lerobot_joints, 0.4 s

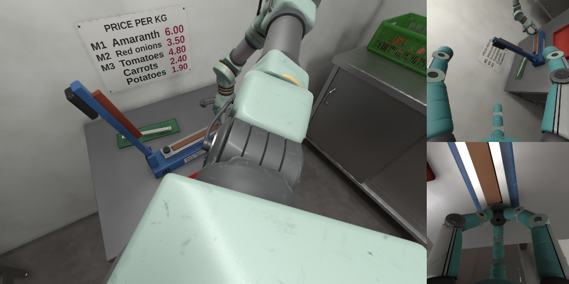R joints 13 106 -71 93 -78 40 -129, 183 -664 97, 0 0 -100, 13 -99 0, 21, tips 0 -18 145, 17 9 146, -15 10 146. L joints 90 52 -94 106 -15 48 141, 459 44 444, -9 -99 -7, -91 11 -41, 142, tips 0 82 147, 71 -41 147, -71 -41 147. Torso joints 478. Base. Head -73 51. Camera 48 -76 689, 19 -60 -78, -95 -30 0
{"right_j1.pos": 13.5, "right_j2.pos": 106.0, "right_j3.pos": -70.9, "right_j4.pos": 93.5, "right_j5.pos": -77.8, "right_j6.pos": 40.0, "right_j7.pos": -128.6, "right_grip.pos": 15, "right_thumb_x.pos": 0.0, "right_thumb_y.pos": -17.7, "right_thumb_z.pos": 145.3, "right_index_x.pos": 16.6, "right_index_y.pos": 9.1, "right_index_z.pos": 145.6, "right_middle_x.pos": -15.5, "right_middle_y.pos": 10.2, "right_middle_z.pos": 145.6, "left_j1.pos": 90.1, "left_j2.pos": 52.2, "left_j3.pos": -94.3, "left_j4.pos": 105.7, "left_j5.pos": -15.2, "left_j6.pos": 48.4, "left_j7.pos": 141.4, "left_grip.pos": 100, "left_thumb_x.pos": 0.0, "left_thumb_y.pos": 82.0, "left_thumb_z.pos": 146.6, "left_index_x.pos": 71.1, "left_index_y.pos": -41.1, "left_index_z.pos": 146.5, "left_middle_x.pos": -71.1, "left_middle_y.pos": -41.0, "left_middle_z.pos": 146.5, "t1.pos": 478.5, "forward.pos": 0.0, "left.pos": 0.0, "turn_left.pos": 0.0, "pan.pos": -72.6, "tilt.pos": 50.7}

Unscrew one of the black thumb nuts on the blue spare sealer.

{"right_j1.pos": 15.7, "right_j2.pos": 106.1, "right_j3.pos": -72.5, "right_j4.pos": 93.6, "right_j5.pos": -78.6, "right_j6.pos": 40.8, "right_j7.pos": -164.8, "right_grip.pos": 17, "right_thumb_x.pos": 0.0, "right_thumb_y.pos": -20.0, "right_thumb_z.pos": 145.4, "right_index_x.pos": 18.9, "right_index_y.pos": 10.6, "right_index_z.pos": 145.8, "right_middle_x.pos": -17.2, "right_middle_y.pos": 11.2, "right_middle_z.pos": 145.8, "left_j1.pos": 90.1, "left_j2.pos": 52.2, "left_j3.pos": -94.3, "left_j4.pos": 105.7, "left_j5.pos": -15.2, "left_j6.pos": 48.4, "left_j7.pos": 141.4, "left_grip.pos": 100, "left_thumb_x.pos": 0.0, "left_thumb_y.pos": 82.0, "left_thumb_z.pos": 146.6, "left_index_x.pos": 71.1, "left_index_y.pos": -41.1, "left_index_z.pos": 146.5, "left_middle_x.pos": -71.1, "left_middle_y.pos": -41.1, "left_middle_z.pos": 146.5, "t1.pos": 478.5, "forward.pos": -0.2, "left.pos": -0.1, "turn_left.pos": 0.0, "pan.pos": -72.6, "tilt.pos": 50.6}
